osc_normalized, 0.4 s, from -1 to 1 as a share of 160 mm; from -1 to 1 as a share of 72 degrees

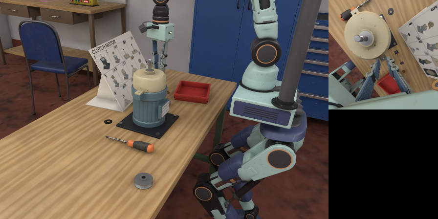R 421 122 215, 0 0 -100, 96 -27 0, 24. Base. Camera -41 1136 606, 35 -82 -46, -91 -41 4

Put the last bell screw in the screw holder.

[0.004, 0.000, -0.117, 0.000, 0.000, 0.000, 1.00, 0.000, 0.000, 0.000]
